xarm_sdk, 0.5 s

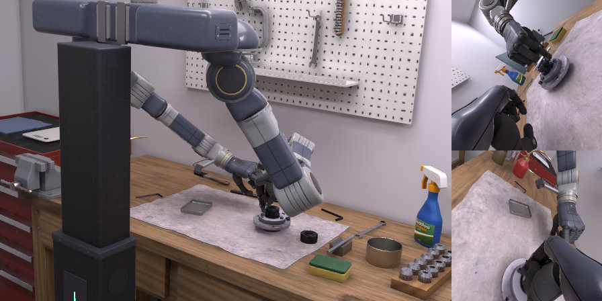R 451 -91 72, -1 -1 -100, 31 95 -2, 0, tips 21 44 80, 17 48 125, 6 43 74, -10 40 66, -22 39 60. L 572 19 57, 30 -41 -86, 9 91 -41, 8, tips 17 -31 106, 18 -64 107, 7 -44 74, -10 -40 66, -21 -39 59. Base. Camera -932 -956 677, 78 57 -26, 60 -80 4
right.set_servo_cartesian([450.9, -91.1, 72.1, -179.1, -0.1, 161.9])
right.set_gripper_position(0)
right.move_thumb(21.2, 44.2, 80.2)
right.move_index(17.1, 48.0, 124.6)
right.move_middle(6.0, 43.4, 74.4)
right.move_ring(-10.0, 39.7, 66.4)
right.move_little(-22.0, 38.9, 60.0)
left.set_servo_cartesian([571.7, 19.3, 56.6, -154.7, 18.3, -177.2])
left.set_gripper_position(73)
left.move_thumb(17.1, -30.8, 106.0)
left.move_index(17.8, -64.1, 107.3)
left.move_middle(6.7, -43.9, 74.4)
left.move_ring(-9.6, -39.9, 65.7)
left.move_little(-21.0, -39.1, 59.4)
base.move(0.0, 0.0, 0.0)

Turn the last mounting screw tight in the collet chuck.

right.set_servo_cartesian([456.5, -86.4, 73.0, -179.8, -0.2, 228.5])
right.move_thumb(21.2, 44.2, 80.1)
right.move_index(16.6, 48.2, 124.6)
right.move_middle(6.1, 43.2, 74.6)
right.move_ring(-10.0, 39.7, 66.3)
right.move_little(-21.9, 38.9, 59.9)
left.set_servo_cartesian([571.4, 19.9, 56.4, -154.6, 18.3, -177.2])
left.set_gripper_position(75)
left.move_thumb(17.2, -30.7, 106.0)
left.move_middle(6.7, -44.0, 74.4)
left.move_ring(-9.7, -39.8, 65.7)
left.move_little(-20.8, -39.1, 59.5)
